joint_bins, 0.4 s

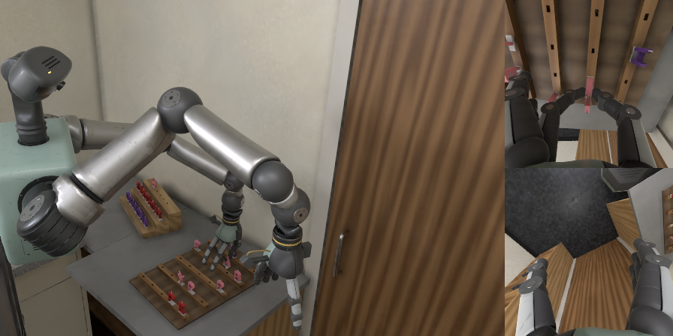R joints 128 -11 112 97 71 35 95, 501 -453 1296, 0 0 -100, 0 100 0, 126, tips 0 -75 145, 23 74 147, 0 74 147, -23 74 147. L joints 80 13 -109 56 -69 6 -24, 608 124 957, -6 -1 -100, 94 34 -6, 5, tips 0 12 145, 23 -88 140, 0 -11 146, -23 -89 140. Torso joints 930. Base. Camera 101 -1130 2006, 38 81 -45, 92 -40 5

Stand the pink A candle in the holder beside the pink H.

128 128 128 128 128 128 128 255 128 128 128 128 128 128 128 128 128 128 128 128 140 168 132 170 122 122 122 0 128 128 128 128 134 130 128 128 128 128 133 131 128 128 128 128
